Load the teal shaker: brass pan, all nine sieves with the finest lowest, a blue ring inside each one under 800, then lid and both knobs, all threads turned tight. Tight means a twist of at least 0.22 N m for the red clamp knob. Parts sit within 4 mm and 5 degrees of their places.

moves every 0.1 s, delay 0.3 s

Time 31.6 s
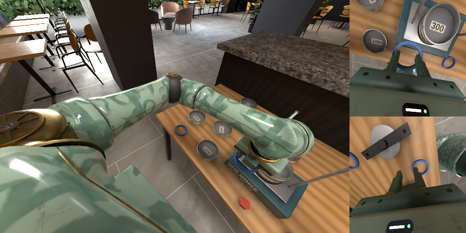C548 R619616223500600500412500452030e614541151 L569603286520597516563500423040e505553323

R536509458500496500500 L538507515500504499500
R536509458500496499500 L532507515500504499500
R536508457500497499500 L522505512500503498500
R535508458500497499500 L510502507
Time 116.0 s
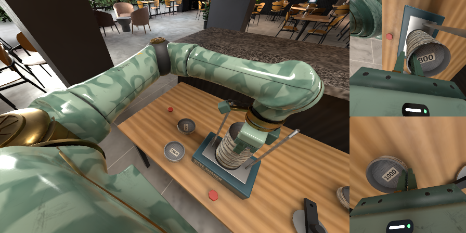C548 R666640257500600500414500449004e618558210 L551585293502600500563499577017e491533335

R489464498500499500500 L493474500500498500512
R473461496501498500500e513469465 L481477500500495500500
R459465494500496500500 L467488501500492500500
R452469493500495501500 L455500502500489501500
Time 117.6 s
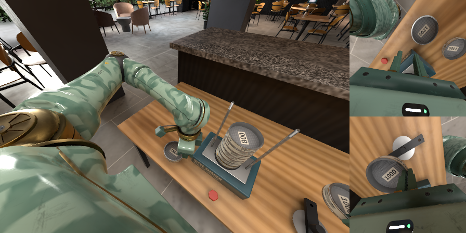C548 R606598249501600500426501433004e623534179 L508612301500600500513500599029e451548344

R449475504500497501500 L487520504500494500500
R450475510500497501500 L495508502
R450476515
R451477520e491483553
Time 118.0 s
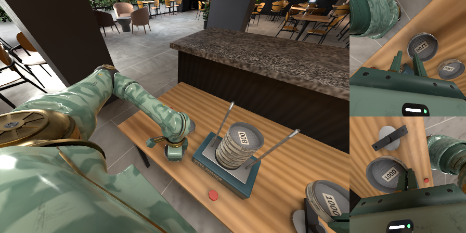C548 R582586249500600500430500429004e623529187 L500626303500600500499500600029e441555342

R452478525500499501500 L499500500
R453478528
R455479531
R457481533
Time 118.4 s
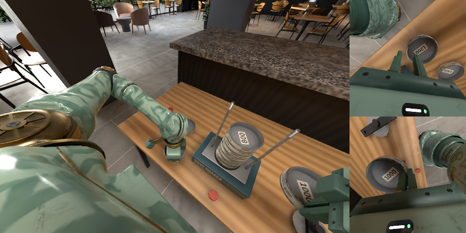C548 R565578256501600499431500428004e620522208 L499626303500600500499500600029e440556342

R463483537
R472487543501498500500
R485494546501497500500
R499500546501496500500
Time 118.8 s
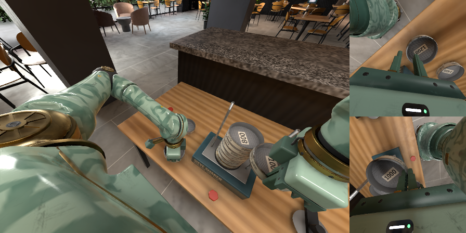C548 R547570271500600499432499427004e609517230 L499626303500600500499500600029e440556342

R509504540501496501500
R514506532501497500500
R512505522501498500500 L500499499
R506502511
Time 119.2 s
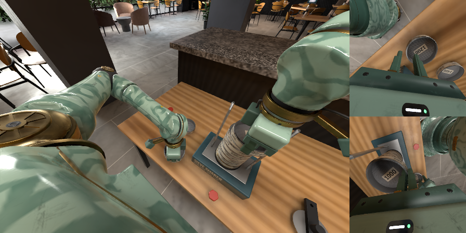C548 R547570289500600499436499424004e601516239 L499626303500600500499500600029e440556342

hold
hold
hold
hold
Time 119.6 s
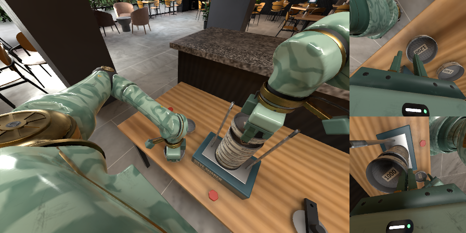C548 R550571293500600499437499423004e600516241 L499626303500600500499500600029e440555342

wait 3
R500504497 L500509499
R501509496 L501519499500499500500
R501511497 L501525499
R501509499 L501525499
R500509499501500499500 L500523499
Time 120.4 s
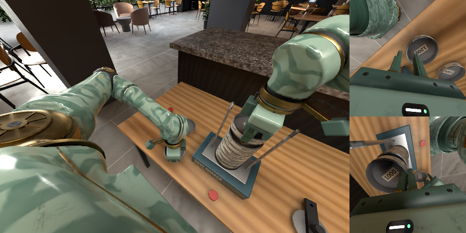C548 R550573292500600499437499423004e601518241 L500630303500600500499500600029e441558341

R499508499 L500519499
R499505499 L500512499
hold
hold
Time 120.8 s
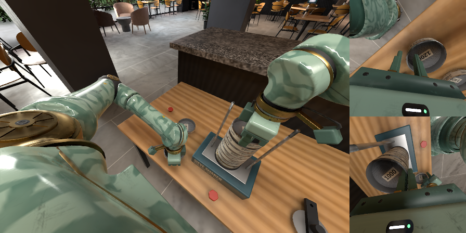C548 R550577292500600500436500423004e601520241 L500639303500600500499500600029e441563340

hold
hold
R500500500500500500514 L500499500500500500470
hold
hold
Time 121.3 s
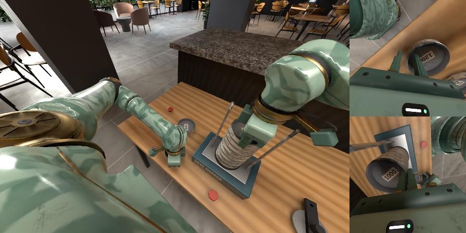C548 R550578292501600500437500423004e601520241 L500641303500600500499500600029e441564340

L500500499
R499497499 L500497499
R499486499 L500483500
R501475497500500500538 L500465502500501500500
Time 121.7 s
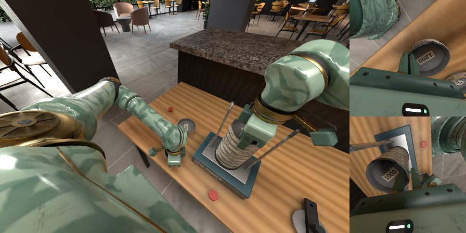C548 R550578292501600500437500423018e601520241 L500640303500600500499500600003e441564340

R506475487 L499451505501502500500
R512483475500499500500 L499444510501503500500
R520496464500498501500 L500443514500504500500
R526507458 L501443515500505501500
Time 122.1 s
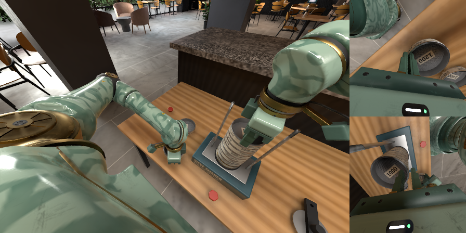C548 R551570290501600500437500423048e602516238 L500628304500600500500500600003e440557341

R531518461499498500500 L502443514500505501500
R535526467 L505441511501506501500
R537531475499498500500 L510444502501507501500
R538533479 L516446492500508500500
